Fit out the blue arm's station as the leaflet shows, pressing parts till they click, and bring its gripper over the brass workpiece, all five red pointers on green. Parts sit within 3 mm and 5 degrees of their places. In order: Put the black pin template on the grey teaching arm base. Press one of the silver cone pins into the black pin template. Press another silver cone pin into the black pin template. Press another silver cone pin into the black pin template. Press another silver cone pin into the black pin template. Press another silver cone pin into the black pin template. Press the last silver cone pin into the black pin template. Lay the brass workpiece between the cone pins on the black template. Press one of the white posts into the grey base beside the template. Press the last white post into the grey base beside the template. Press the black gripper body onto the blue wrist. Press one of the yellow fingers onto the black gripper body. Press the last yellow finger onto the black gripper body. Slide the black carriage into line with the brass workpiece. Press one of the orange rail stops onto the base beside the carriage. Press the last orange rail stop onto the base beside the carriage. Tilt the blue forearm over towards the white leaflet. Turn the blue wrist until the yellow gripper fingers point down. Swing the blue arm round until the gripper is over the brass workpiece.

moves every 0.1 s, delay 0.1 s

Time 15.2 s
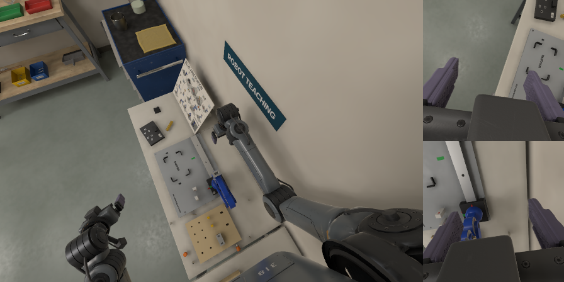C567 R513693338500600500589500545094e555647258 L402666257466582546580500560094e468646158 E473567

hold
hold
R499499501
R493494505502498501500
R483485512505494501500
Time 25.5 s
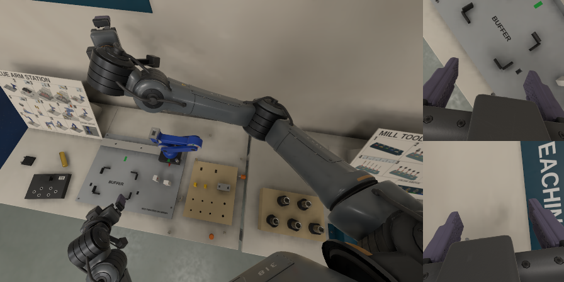C567 R430578358462535586500407538094e533597308 L402668257466582546580500560094e467646157 E473567

R500518500e500520500 L500518500e499520500
R500515500e499519500 L501515500e498521500
R500511500e498515500 L500511500e498517500
R500507500e499509500 L499507500e499510501
hold
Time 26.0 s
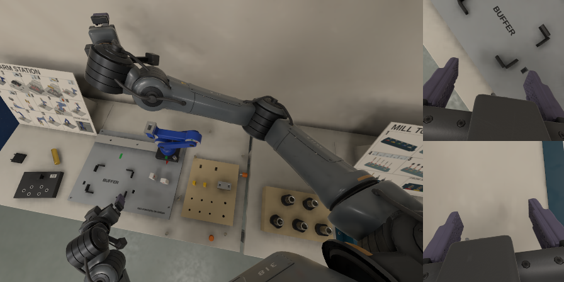C567 R430577358462535586500407538094e532596308 L402666257466582546580500560094e466646157 E473567

R500501500
hold
hold
L500501500
hold
E513498
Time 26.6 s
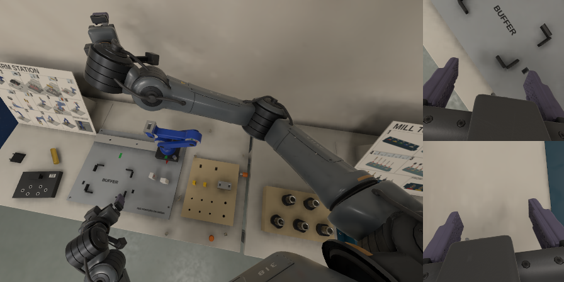C567 R430577358462535586501407538094e532596308 L402666257466582546580500560094e466646157 E473567

E540493
E575486
E605481
E624477
E627477
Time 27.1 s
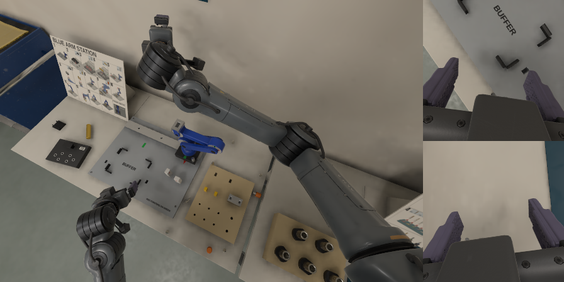C563 R473578372492535594513407535094e554597291 L414667285483582555595500530094e442647170 E492563

E613479
E585484
E550491
hold
hold
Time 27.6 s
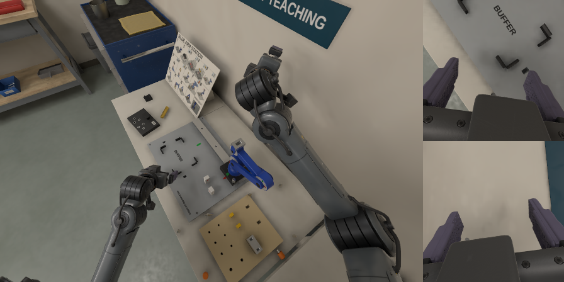C558 R543579365538535586528407525094e574599256 L449669317511582556598500481094e419649203 E521558

hold
hold
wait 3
L502500502500502501500
L506501506500507504500
L510502511501513508500
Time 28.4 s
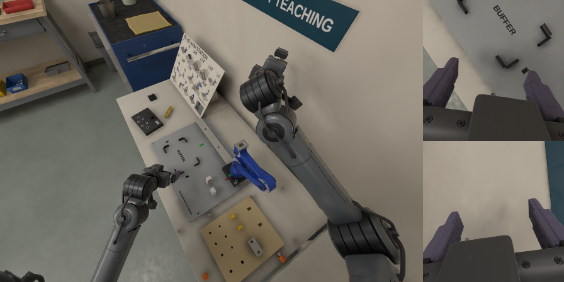C558 R545579365539535585529407524094e575599254 L451669318512582556598501478094e418649205 E522558

L513502517502519512500
L514502521502523516500
L516501526502528520500
L514500531502532524500
L510498535501533527500
